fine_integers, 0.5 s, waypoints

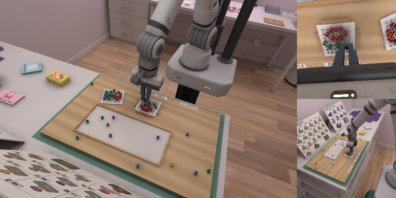R 468 -97 45, -1 0 -100, 7 -100 0, 9. Camera 944 99 528, -68 -26 -69, -43 90 8
46778,-9676,4483,31384,1037,-119,875

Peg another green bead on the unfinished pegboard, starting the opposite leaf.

46778,-9676,4083,31396,1004,-70,2377
